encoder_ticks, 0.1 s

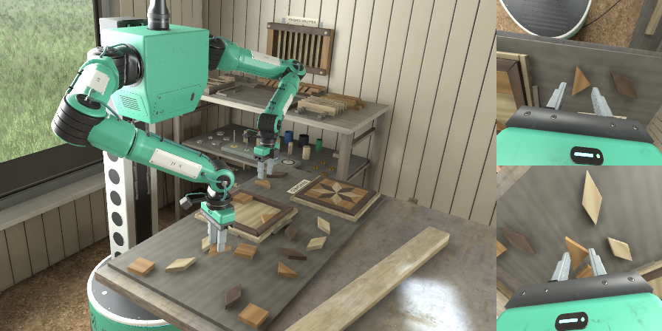R joints 84 51 -113 102 79 -64 -14, 544 -294 809, 0 0 -100, -93 37 0, 37. L joints 65 60 -104 129 56 -71 73, 368 249 787, 0 -1 -100, 6 100 -1, 50. Torso joints 661. Base. Camera 1194 -1166 1511, -50 78 -39, 83 56 5
3006,2630,757,3211,2951,1323,1893,37,2782,2726,869,3512,2685,1236,2878,50,661,0,0,2048

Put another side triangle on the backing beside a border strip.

2991,2600,773,3242,2932,1308,2069,31,2775,2735,866,3504,2679,1246,2867,50,661,0,0,2048
